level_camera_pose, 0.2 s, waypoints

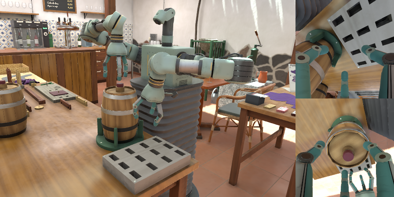R -142 210 1050, -1 100 -2, 98 0 -19, 97, tips 0 -58 153, 48 28 153, -48 28 153. L 12 350 871, -16 97 19, 63 25 -74, 81, tips 0 50 147, 41 -24 147, -41 -24 147. Base. Camera 545, 1 30 95, 100 -3 0
R465553512499600498598500481097t500500500i500500500m500500500 L503587468484597519563525426081t500500500i500500500m500500500 B500500500

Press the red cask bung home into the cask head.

R446555534500599488591505541142t500476493i523514493m477513493 L503587468484597519562525426142t500531500i529484499m470483499 B500500499
